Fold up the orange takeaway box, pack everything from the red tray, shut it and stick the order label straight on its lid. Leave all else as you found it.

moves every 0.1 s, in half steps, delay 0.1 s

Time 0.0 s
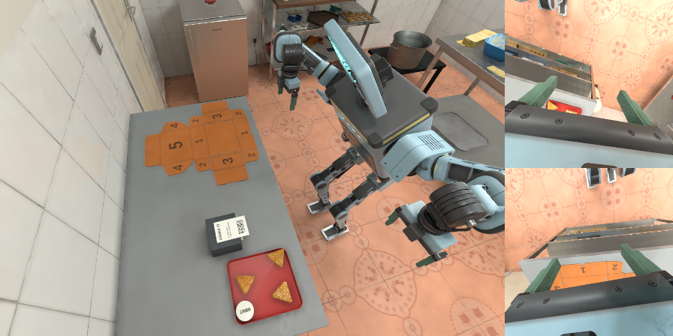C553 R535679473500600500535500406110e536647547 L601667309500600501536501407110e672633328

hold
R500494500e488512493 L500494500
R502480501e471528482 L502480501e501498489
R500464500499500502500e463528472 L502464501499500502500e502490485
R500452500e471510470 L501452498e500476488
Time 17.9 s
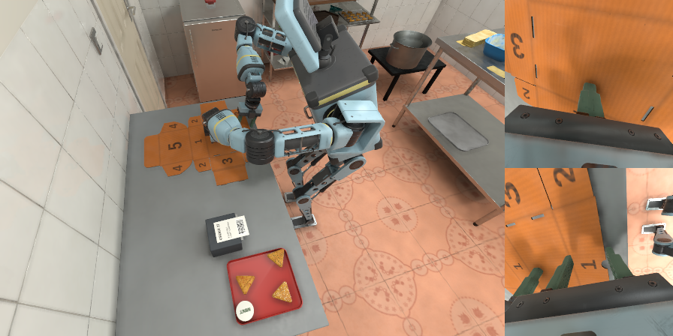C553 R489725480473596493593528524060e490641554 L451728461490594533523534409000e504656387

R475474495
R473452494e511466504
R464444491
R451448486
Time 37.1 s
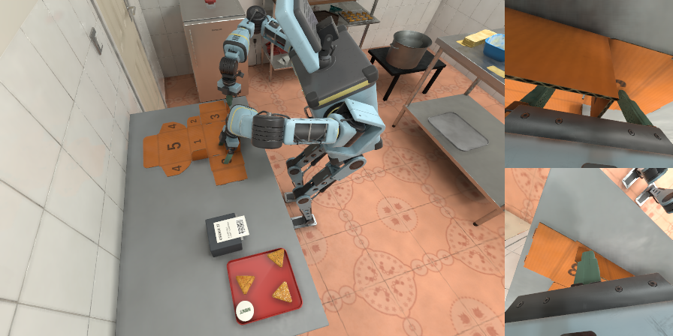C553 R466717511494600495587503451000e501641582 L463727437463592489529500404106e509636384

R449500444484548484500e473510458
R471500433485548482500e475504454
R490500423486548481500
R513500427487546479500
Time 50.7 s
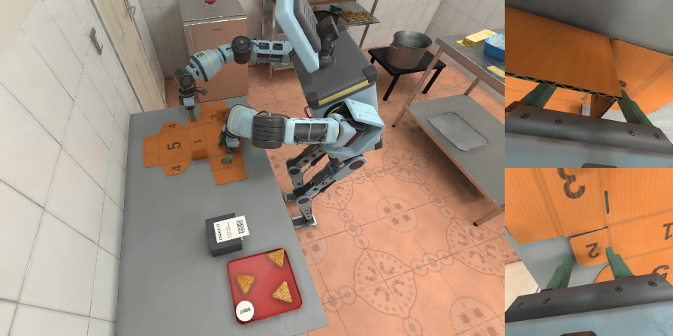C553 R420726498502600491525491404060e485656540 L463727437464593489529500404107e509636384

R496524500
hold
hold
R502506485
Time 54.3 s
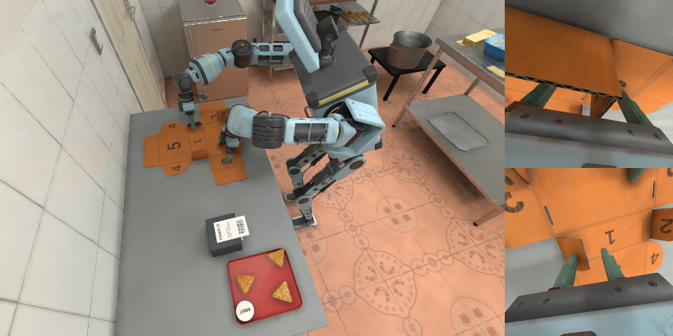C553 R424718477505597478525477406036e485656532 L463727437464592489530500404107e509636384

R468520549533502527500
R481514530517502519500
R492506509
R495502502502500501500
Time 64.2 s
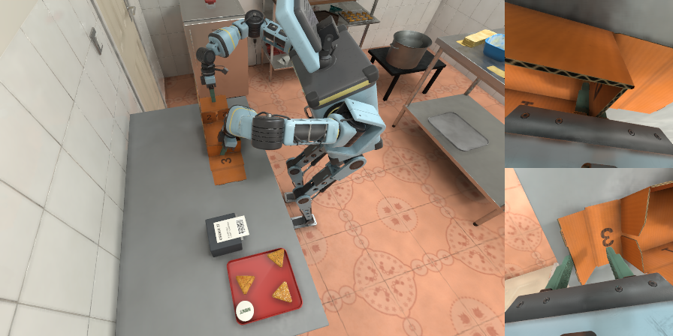C553 R445714521505597478523477405061e500645582 L461727438464593491524500403003e509637384

R491552529
R491552520494500499500
R492550514494500499510
R497530501494500499500
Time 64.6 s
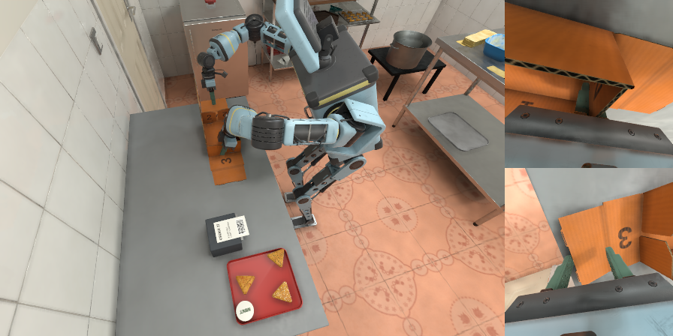C553 R444724527506596474523473406060e501651585 L461727438464593491525500403003e509637384

R501504487490500497494
R503478479484500496500
R503464474478500494500
R508466461476498494500e503500504
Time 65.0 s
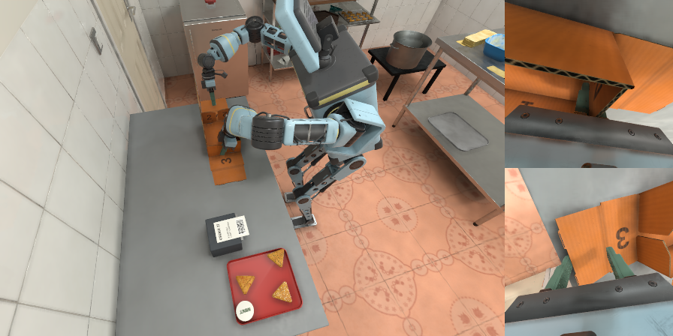C553 R444723525508594466522465409062e502653586 L461727438464593491524500403003e509636384

R511476447478498494500e496498495
R512486442
R510488446
R509474455505502503500
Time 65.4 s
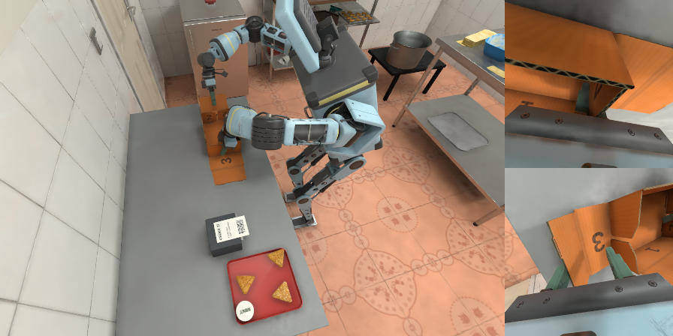C553 R447718515511589455521454414060e501653586 L461727438464593491525500403003e509637384

R508458461514502508500
R508452457516502512500
R509458450516504512500
R511466447515504511500e491450463
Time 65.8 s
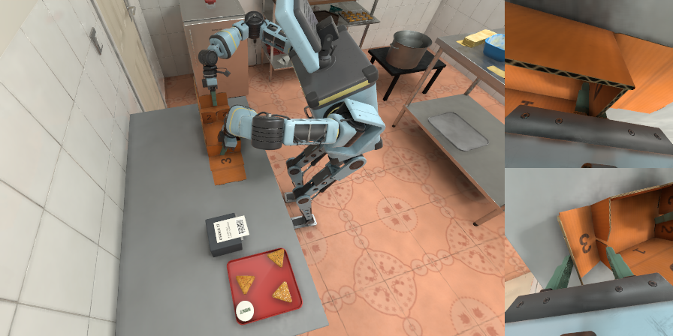C553 R449709506504593464523464409061e500646582 L461727438463592490525500403003e509637384

R512472442516502512500
R514482439515502513500
R513492436515504513500
R511504435515504515500
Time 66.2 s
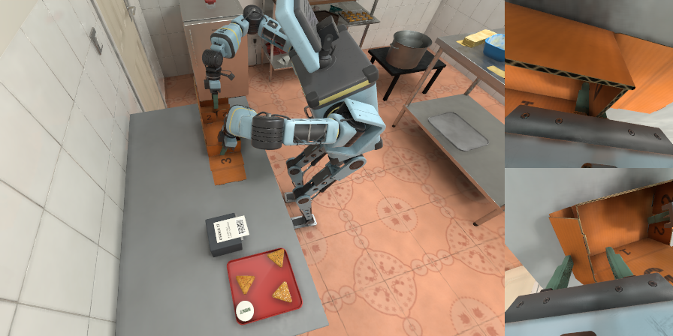C553 R452702493493597475524477406060e498636572 L461727438463593490524500403003e509636384

R508512436515502515500
R505522438510502515500e486478430
R501532441509502517500
R492548461511502522500
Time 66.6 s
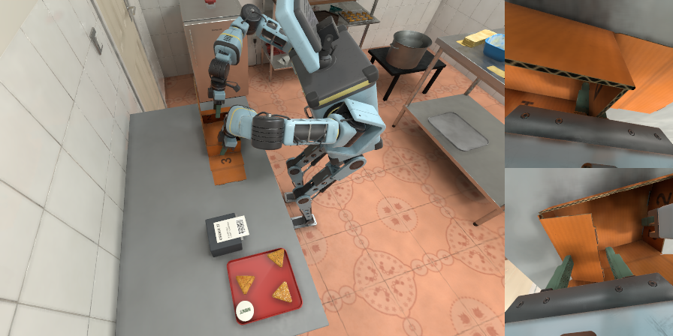C553 R455704480482597485524489403061e495630558 L461727438463593490524500403003e509637384

R483558481512502527460
R474564506517500530460
R467566525522498531460e489516466
R464560540522498531460e484538488
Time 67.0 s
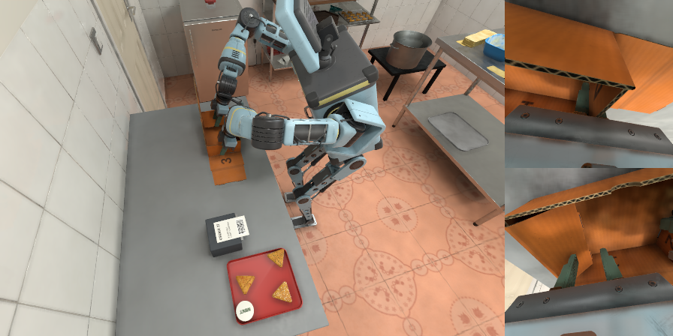C553 R452716477463593497524506403033e493629546 L461727438463593491525500403003e509637384

R464550544519496527500e483548506
R473532531512498516500e489532508
Re495516504
hold
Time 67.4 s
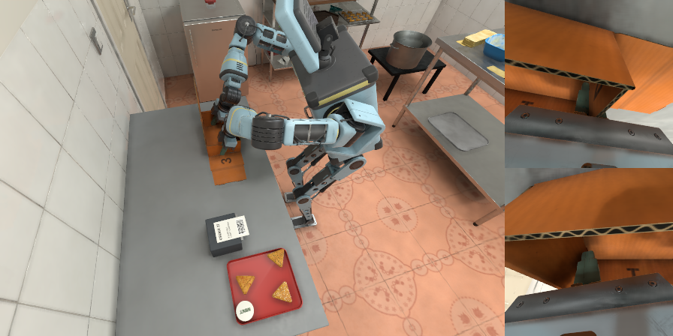C553 R447724484449586506524520405000e490636545 L461727438463593491525500403003e509637384

hold
hold
R495504518 L502528501
R490506534e501512535 L501532498
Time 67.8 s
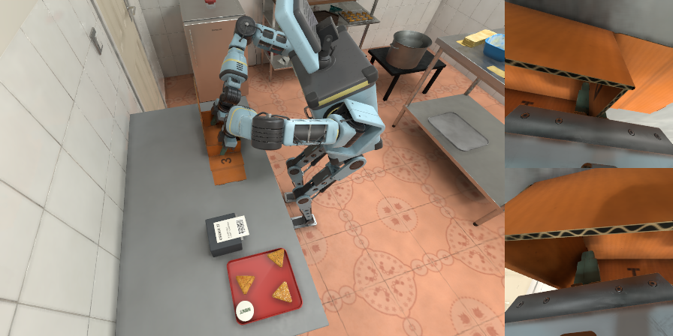C553 R447724484449586506524520405000e489637546 L461727438463593491524500403003e509637384

R486508545e500524548 L503534495
R482510552 L503534486e497522489
R483510543 L504534484e497532480
R486512533 L505534480e499532477
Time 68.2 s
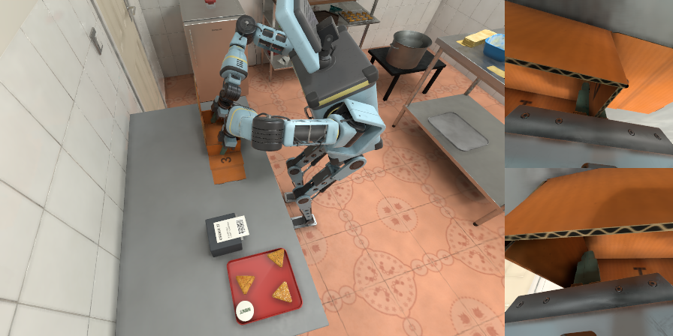C553 R446724489449586503525518405000e490639553 L461727438463593491524500403003e509637384

R488518521
R490526517
R490532517
R490536517
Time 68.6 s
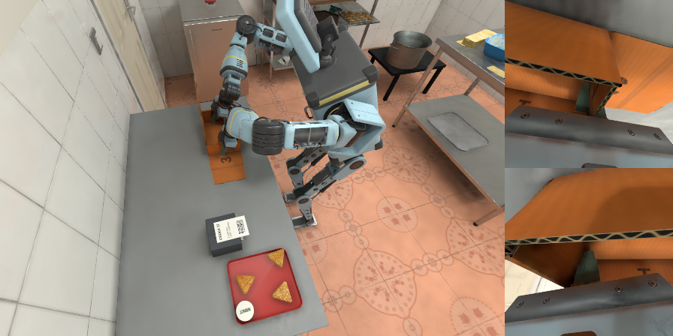C553 R446725490448586504524519405000e490640554 L461727438463593492524501403003e509640382

hold
R491528520
hold
hold
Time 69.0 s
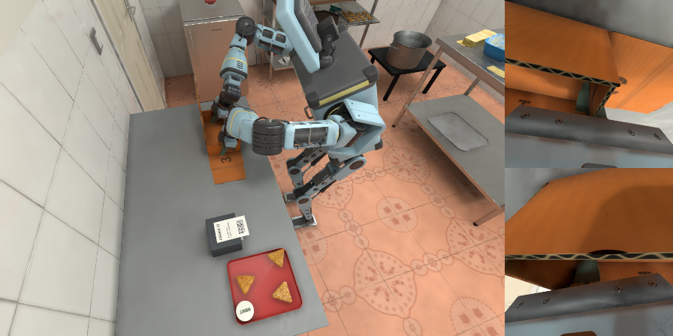C553 R446726490448585505524520405000e489641553 L461727438463593492524501403003e509640382

R497516501503502499500 L501528494
R505502487501504498500 L499524502
R516468484491502492500 L499520502
R522430489483502486500 L499516502500500500540
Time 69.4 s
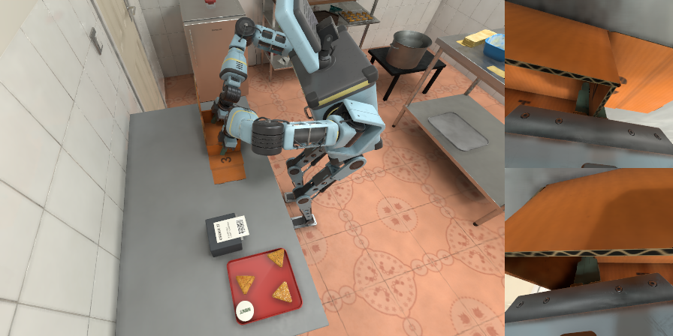C553 R447726488450587506522520405000e489641551 L461727438463593491524500403003e509640382

R519408499481502480500e526458551 L499516502500500500540
R514410503480502478540e527464550 L501508503501500498540
R504436518485500482540e525480550 L506468494500498491540
R494468531491500488540 L509422489502500485500
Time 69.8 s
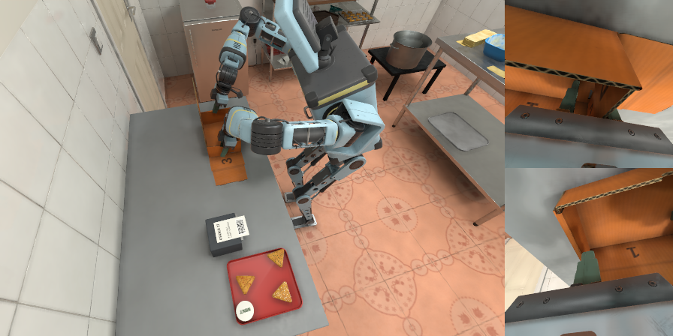C553 R451707489463593495523503403006e494633561 L461727439465593492523500403042e509640382

R493498528495500493529 L511392488504502481500
R497524521 L517404478505502480500e533460466
R499550511 L522452444510502478500e538488441
R499568502 L526500409513502477500e541520418
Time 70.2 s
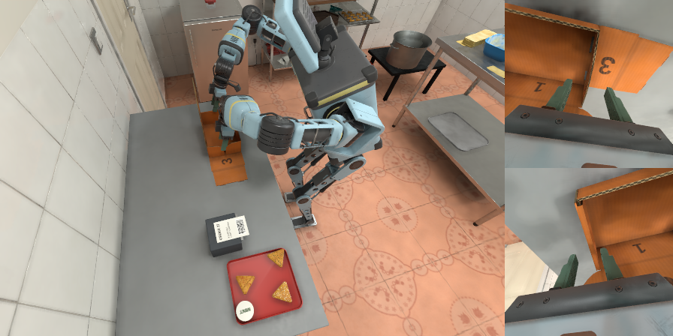C553 R450708495467594492523499403042e496634568 L464706435477597496522501403060e515631376

R499574497 L527526391513500477500e549534408
R499566497502500501484 L527534394513500477500e547540421
R499546502 L526554409511500481500e537546438
R499522502500500500460 L518564430507500488500
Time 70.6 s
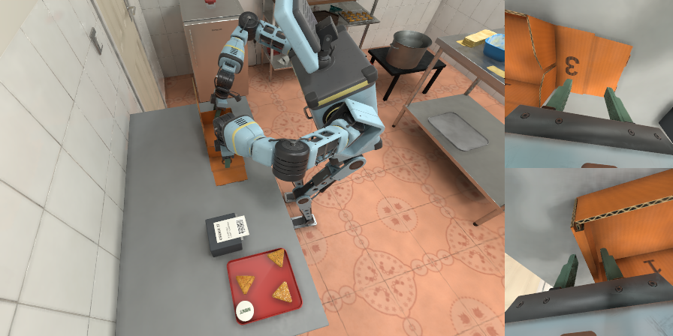C553 R450722495467594492523500403042e494641567 L470712412494600506522507403060e525637358

R500508500498500499460 L511546460
R500502500500500500460 L503516486501500498500
R500502500500500500467
hold
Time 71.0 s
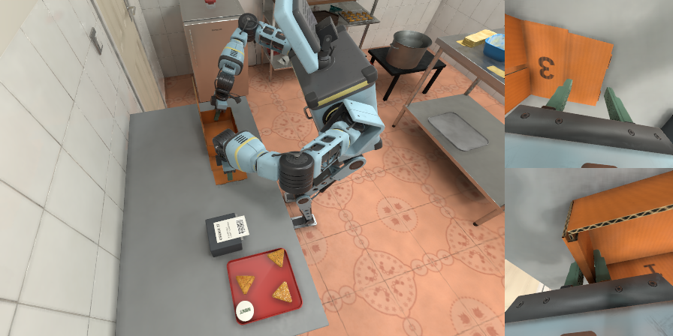C553 R449723495467594492523500403011e493642567 L473719405498600509522509403060e529643352

hold
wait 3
L499502502
hold
hold
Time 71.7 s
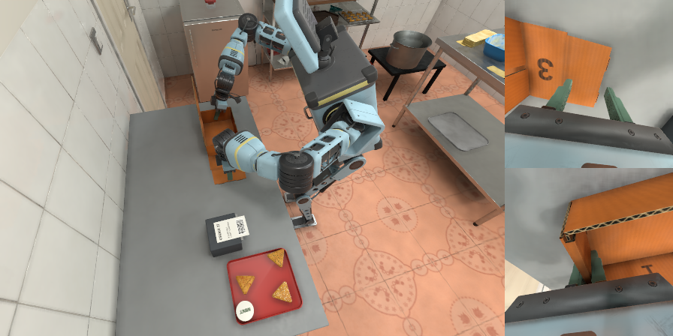C553 R449723495467594492523499403009e493642567 L472719405498600509523509403060e529643352

hold
R500508500 L501526498
R500512500 L502550497500498500500
L501550498
R502514501 L498532503
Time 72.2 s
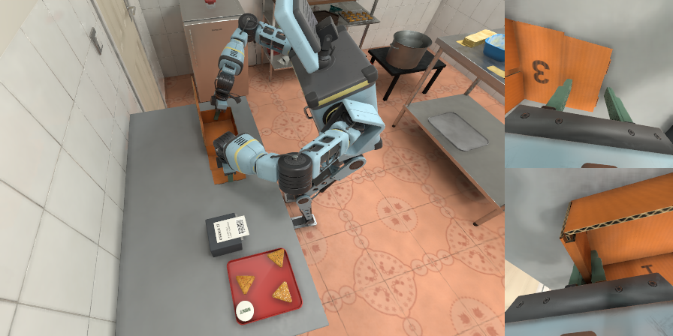C553 R449723494467594492523500403009e493642567 L473725405498600508523509403060e528646352

L496516516
L493508526e483494518
R500514500 L493504528e488494514
L495500518
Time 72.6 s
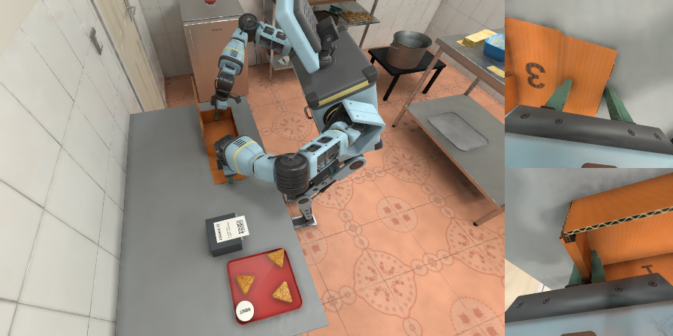C553 R450723494467594492523500403009e493642566 L472728406498600507524507403062e525646354

L497496514
L497488514506500501500
L496470516512500502500
L494454519518500505500
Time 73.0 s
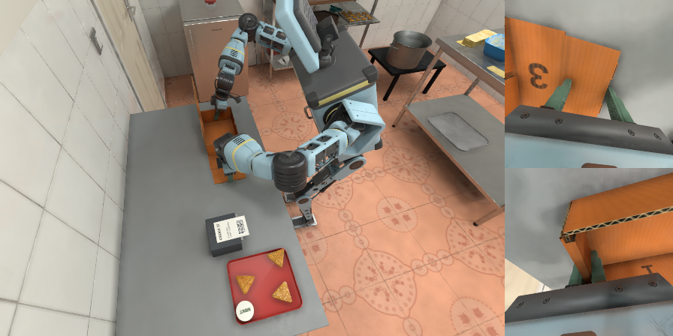C553 R449723495467594492523500403009e493642567 L472727408498600507524507403062e525646355

L493448528519500506500
L492450535519502504500
L491456541519502504507
L489466540519500504500
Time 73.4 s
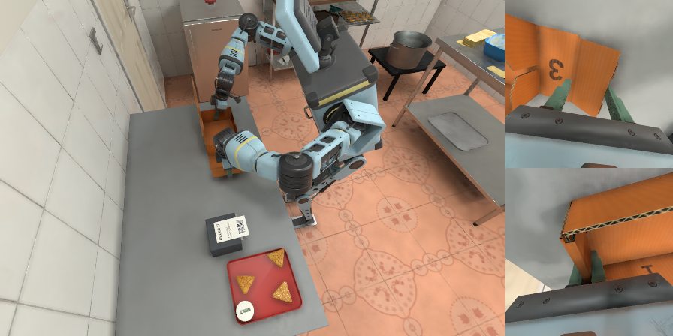C553 R449723495467594492523500403009e493642567 L471717410496599516524517404062e528644352

L497496514514500503500e510504490
L503524483e519516478
L507542467506502501500e521526475
L508546470506502501500e520526477
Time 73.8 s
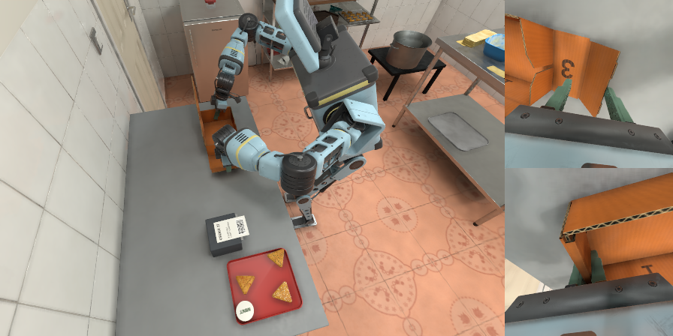C553 R449723495467594492523500403009e493642567 L471714412494597523524524406061e530644350

L506550473504500500510e513524485
L505548480504500500500
L499528497506500501497
L495504513508500502500
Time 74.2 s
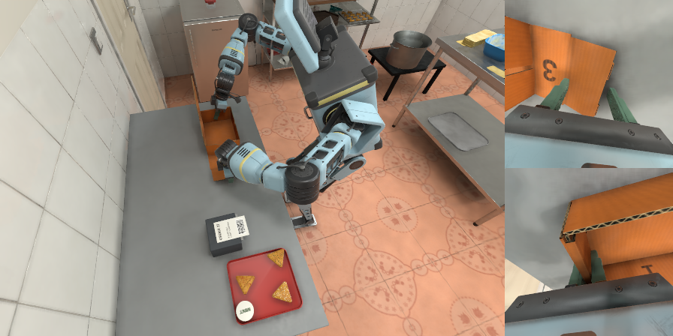C553 R449723495467594492523500403009e493643567 L472724406493596527523527407070e534650346

L492478523516500504500
L494462524522500506500
L492462535525500505500
L489474549520500505500
